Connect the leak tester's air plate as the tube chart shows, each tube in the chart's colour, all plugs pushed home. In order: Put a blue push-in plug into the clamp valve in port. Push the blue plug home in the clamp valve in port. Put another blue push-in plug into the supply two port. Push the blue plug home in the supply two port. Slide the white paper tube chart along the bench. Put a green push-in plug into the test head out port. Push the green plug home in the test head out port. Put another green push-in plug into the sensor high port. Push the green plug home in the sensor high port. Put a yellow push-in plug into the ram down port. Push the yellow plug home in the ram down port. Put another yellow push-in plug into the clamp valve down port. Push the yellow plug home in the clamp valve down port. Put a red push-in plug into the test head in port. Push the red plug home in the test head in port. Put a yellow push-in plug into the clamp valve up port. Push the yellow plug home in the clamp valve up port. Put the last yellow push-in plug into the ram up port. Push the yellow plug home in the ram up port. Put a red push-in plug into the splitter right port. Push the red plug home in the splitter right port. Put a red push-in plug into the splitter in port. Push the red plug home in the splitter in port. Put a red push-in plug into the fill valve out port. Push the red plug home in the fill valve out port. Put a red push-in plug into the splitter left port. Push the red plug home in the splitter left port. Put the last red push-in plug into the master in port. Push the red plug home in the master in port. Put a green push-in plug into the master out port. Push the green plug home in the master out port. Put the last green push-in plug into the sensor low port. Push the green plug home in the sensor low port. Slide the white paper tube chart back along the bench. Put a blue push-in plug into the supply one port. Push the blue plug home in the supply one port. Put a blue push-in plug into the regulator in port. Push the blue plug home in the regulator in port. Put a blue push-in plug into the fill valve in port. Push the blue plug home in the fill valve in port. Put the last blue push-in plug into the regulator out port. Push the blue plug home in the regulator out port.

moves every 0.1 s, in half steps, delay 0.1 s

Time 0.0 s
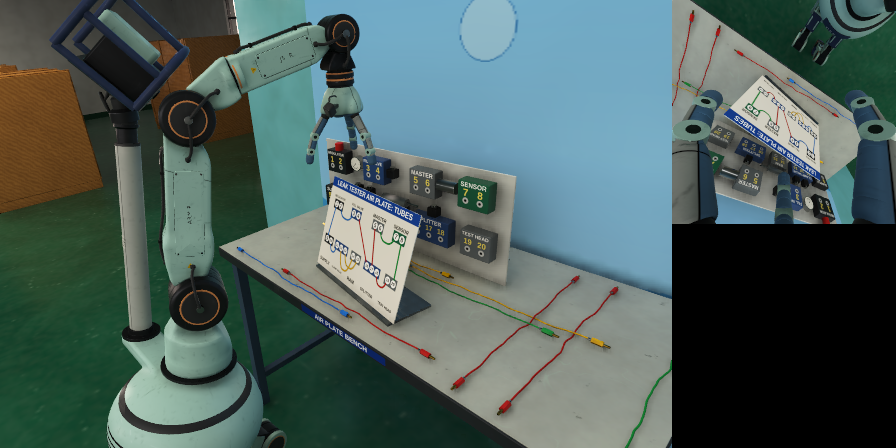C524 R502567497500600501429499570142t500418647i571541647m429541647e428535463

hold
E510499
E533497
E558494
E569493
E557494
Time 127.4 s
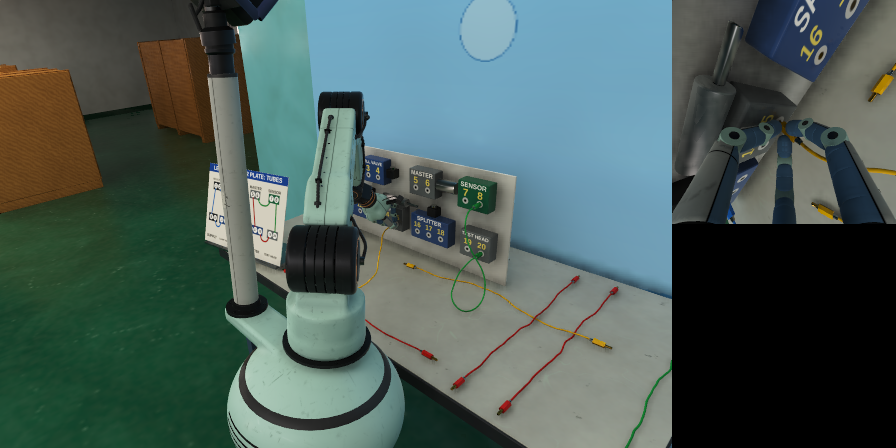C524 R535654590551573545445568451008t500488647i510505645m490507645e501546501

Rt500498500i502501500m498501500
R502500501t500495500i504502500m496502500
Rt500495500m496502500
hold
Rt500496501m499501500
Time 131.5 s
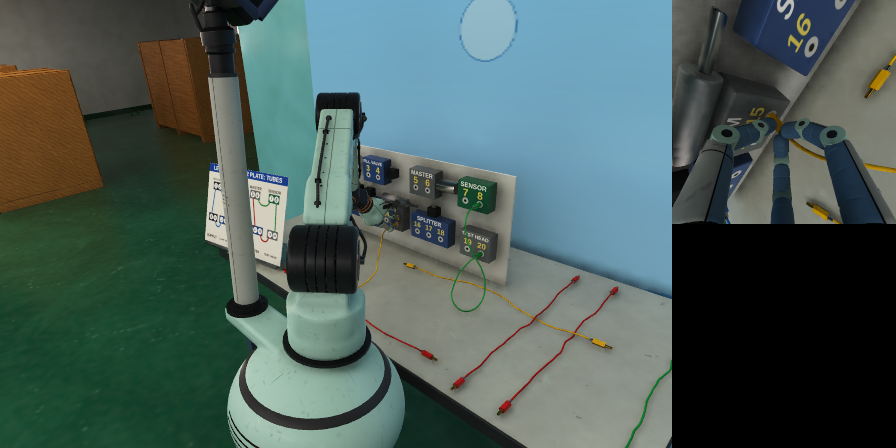C524 R533656588552571547447571452006t500482647i507500641m492500641e500546501

Ri478495485
Rt500498500i498505501m502505501
R503498499t500498499i514513507m487512507
R499494497i516515508m485514508
R491490492i515512506m485514507
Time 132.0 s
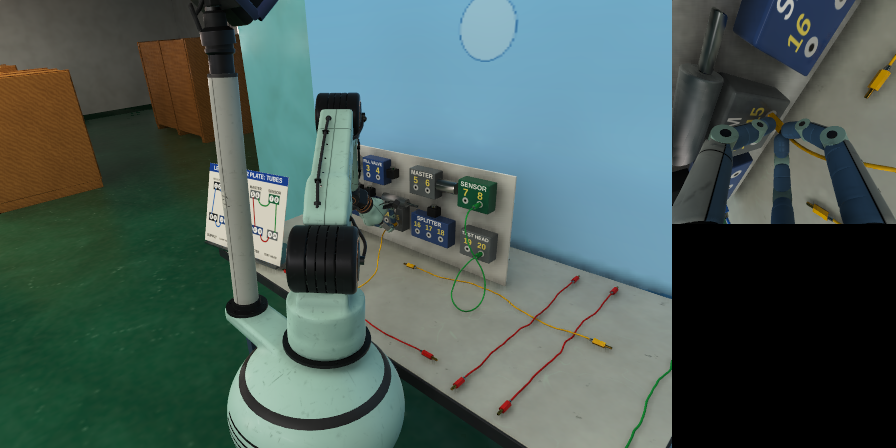C524 R533656588553571547448571453010t500480647i509503643m490503643e500546501

R483480486500498500500i503502501m497503501
R469472477501492498500i497497499m503498499
R457470471499486497500i496496498m505496498
R435478467498476496500
R421494467499468494500
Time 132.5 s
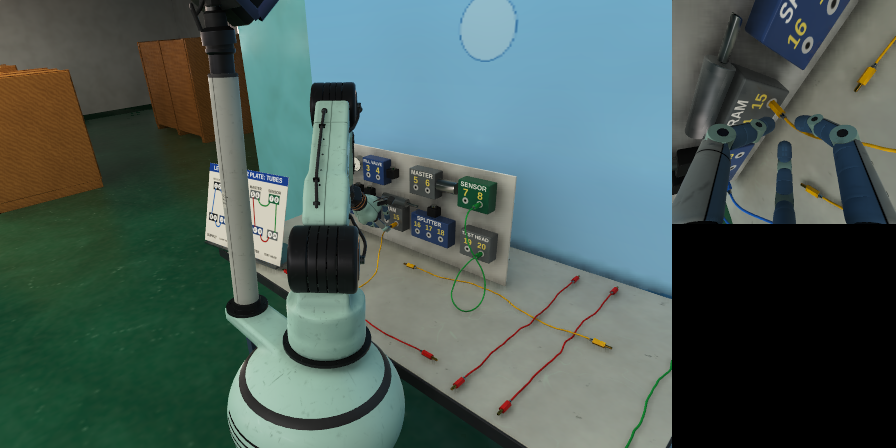C524 R526651584551570550451571450027t500480646i519511647m481512648e497539497

R413510472499462497500
R414524477498462499500
R417538484499462502500
R423548493498464503500
R437556502498468506500
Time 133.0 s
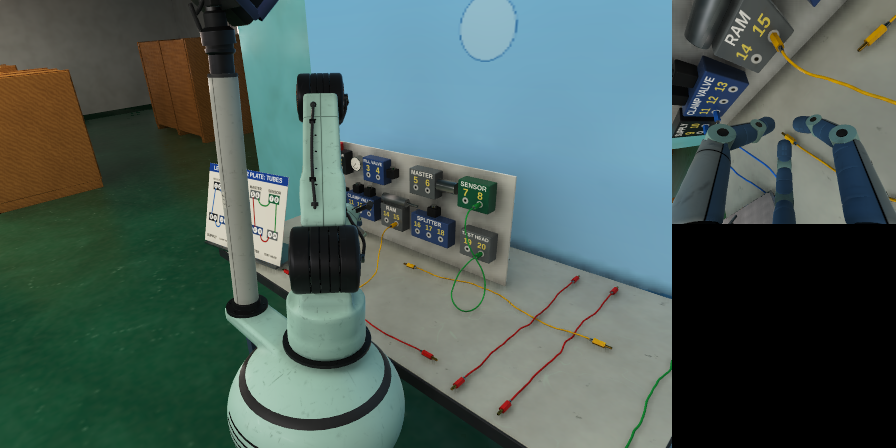C524 R503654577533569564472572437025t500480646i518510646m483511647e490535494

R453556510498474506500
R475546512499484504500
R492532512501492503500
R499516509
hold
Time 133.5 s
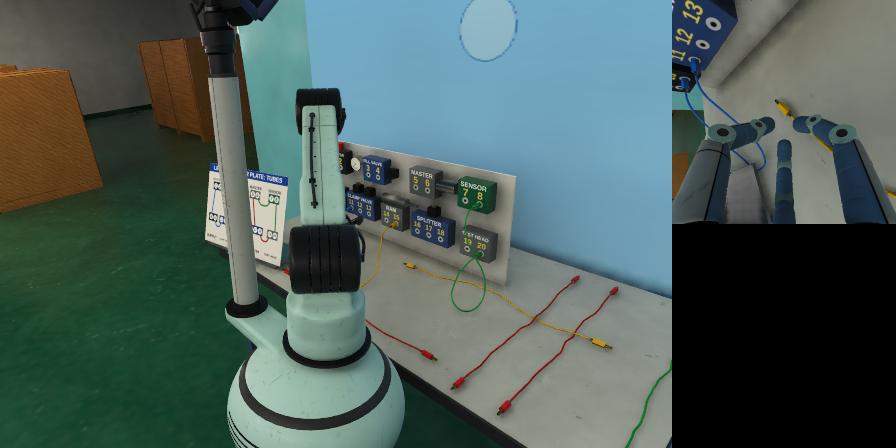C524 R492667579518571568483571431025t500480646i518510646m483511647e489543500

R500500500
hold
R501502503
R504518519
R506534535500502500500
R506544545
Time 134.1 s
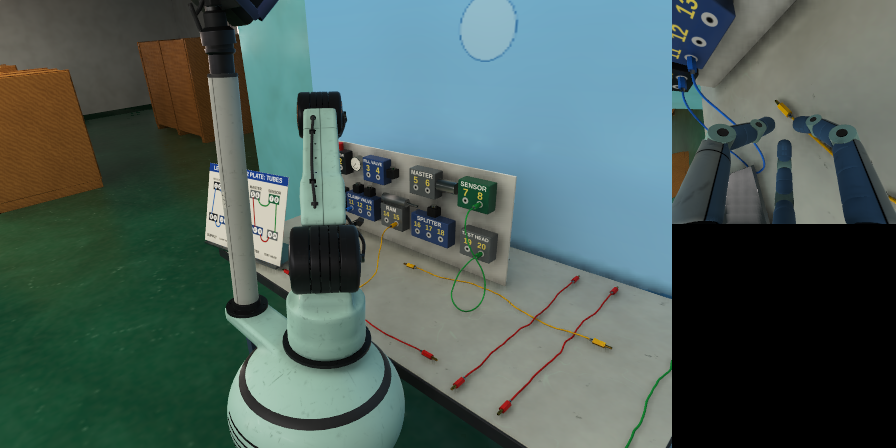C524 R492669581517571569483571432025t500480646i518510646m483511647e489546502

R508544546500502500500
R508536539
R505524525
R503512514
R501506503
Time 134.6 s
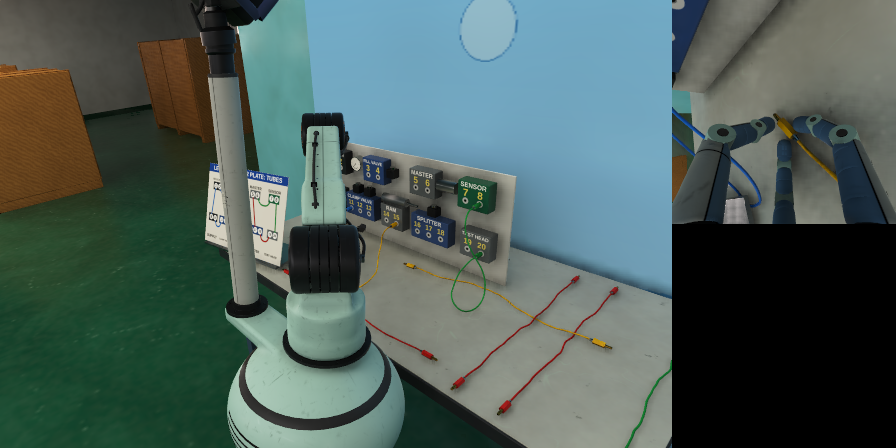C524 R494679591518571568482571432024t500480646i518510646m483509646e489558507

hold
R500504500i500502501m498502501
Rt500509501i490496501m509496501
Ri482491492m519490491
Rt500507500i484492492m517492492
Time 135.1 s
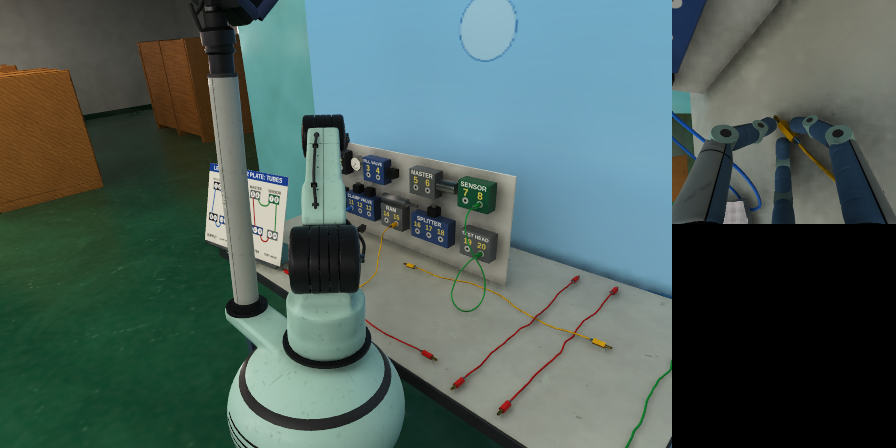C524 R494680592518571568482571432014t500484647i513506647m487506647e490559508

Ri489497494m512497493
Ri491501497m509501497
hold
Ri492501497
hold
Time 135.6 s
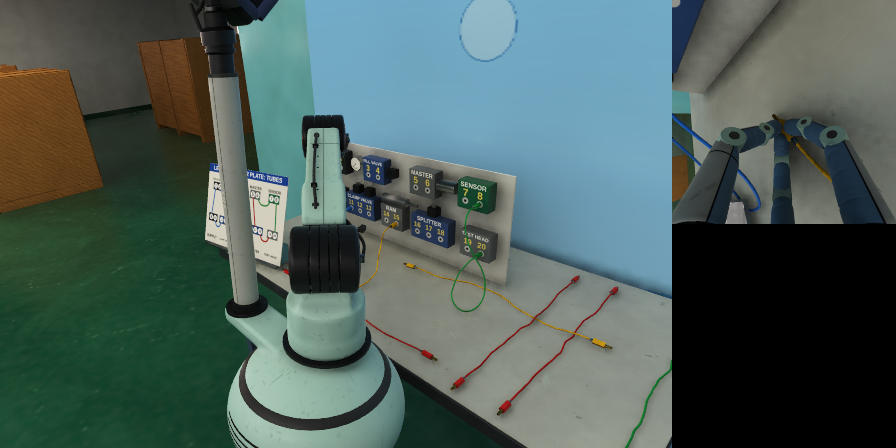C524 R494680592518571568482571432006t500488647i511503645m490502645e490559508

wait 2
R500492500
R500480500
R500466500
R500460500
R500472500
hold
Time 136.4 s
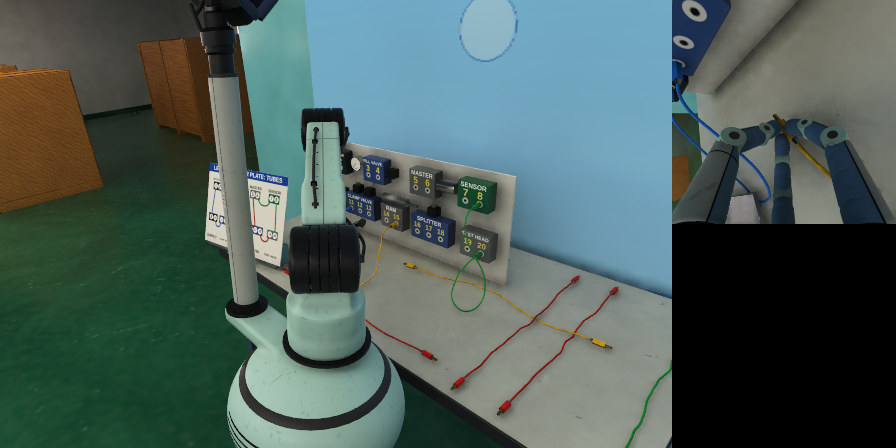C524 R494673592518571568482571432006t500488647i511504645m491503645e490554506

hold
hold
hold
R501482503502506497500
R503462507503510495500
R506452513506516494500
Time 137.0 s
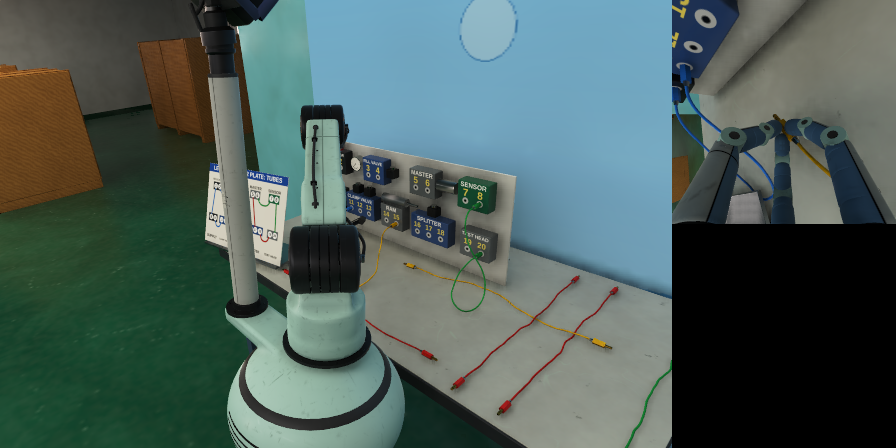C524 R494672592519571568482571432006t500488647i511504645m491503645e489552505

R508450520507522493500
R511454527504528491500
R515456529502532494500
R517460533499534497500
R521468533497534501500
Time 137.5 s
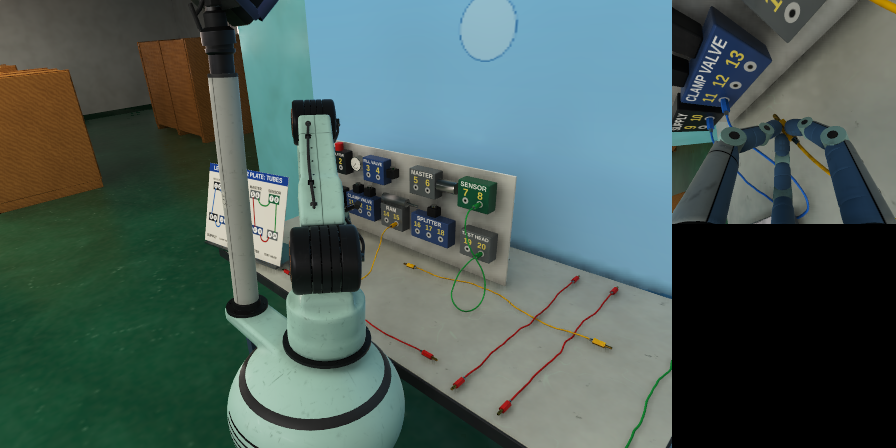C524 R497659597536566566474575439006t500488647i511504645m491503645e484549503

R525478535496534507500
R525488535495532511500
R524500533497524512500
R523508527499518509500
R520508518500512507500
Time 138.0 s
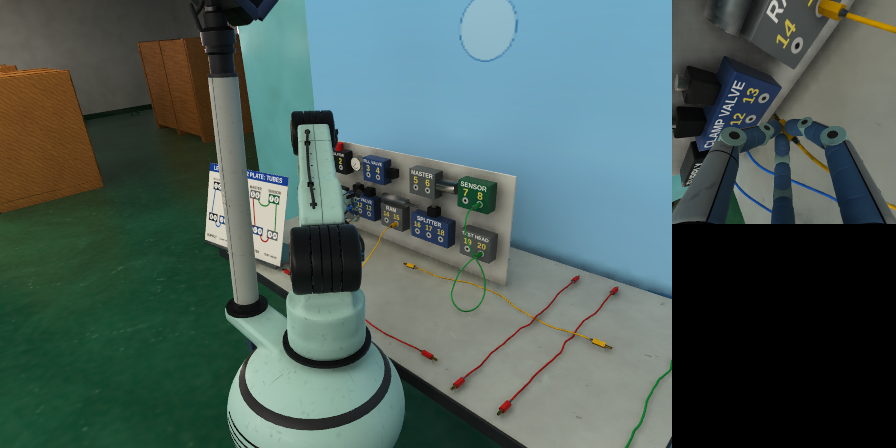C524 R504654606550571549451570448006t500488647i511504645m491503645e484557506

R511508509
R504504505500502500500
hold
hold
hold
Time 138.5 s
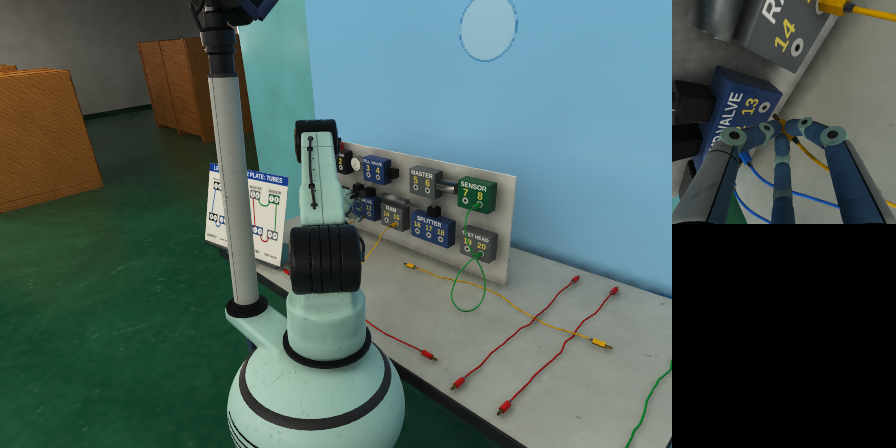C524 R506655609551573546446569451006t500488647i511504645m491503645e485561508

R509498508502496501500
R517498514503494499500
R519498515
R516500515500498500500
R515500514
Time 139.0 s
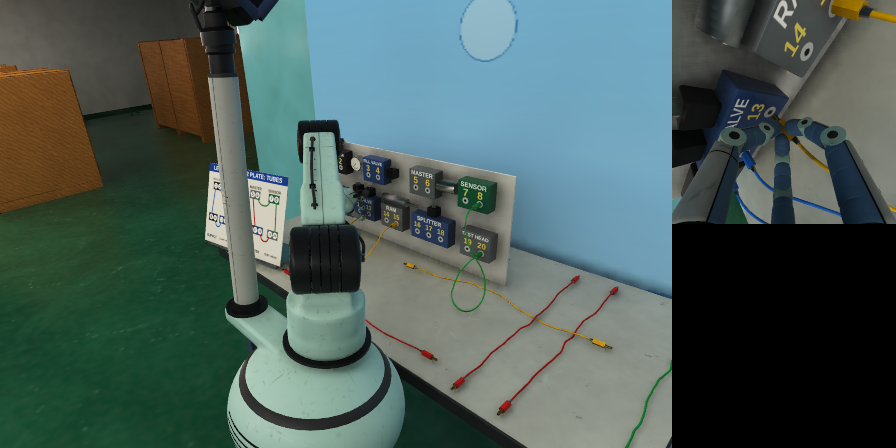C524 R509655611550572548448569450006t500488647i511504645m491503645e487562509

R514500512
R511498509
R511500509
R509500508
hold
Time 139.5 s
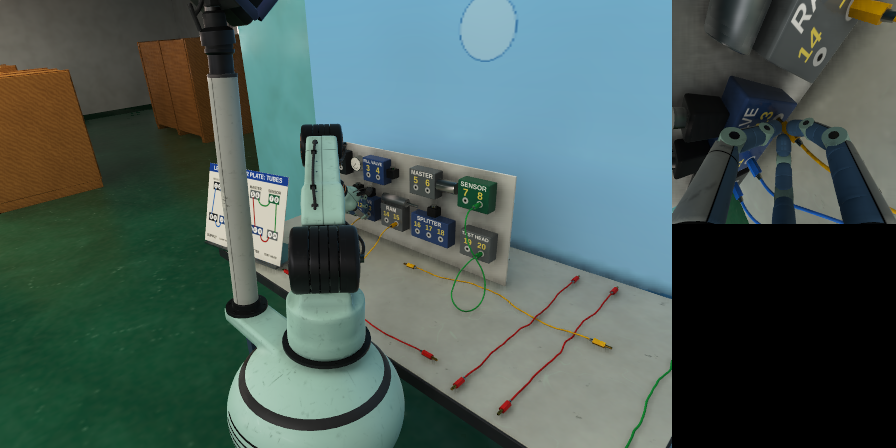C524 R512655614549572548448569450007t500488647i511506645m491505646e488565510

hold
hold
Ri486492494m513493493
Ri485491493m514492492
hold
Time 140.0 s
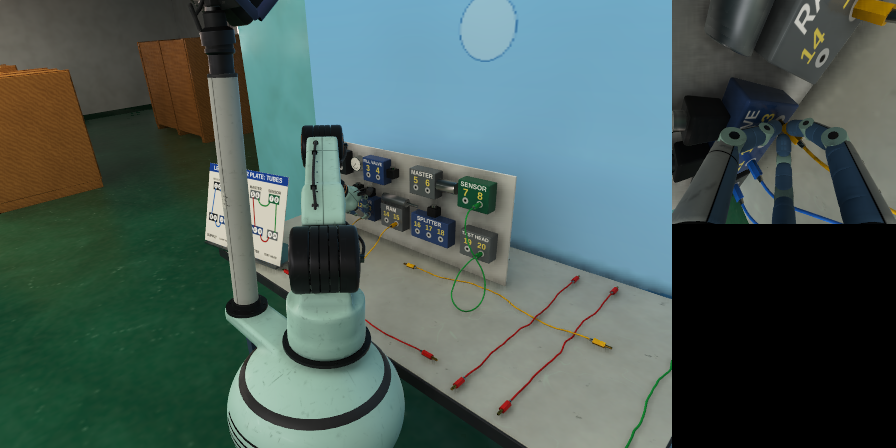C524 R512655614549573548448569450006t500488647i510505646m490505646e488565510

Ri486494493m514495492
Ri486496493
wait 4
R505500503
R507502504
R508502505
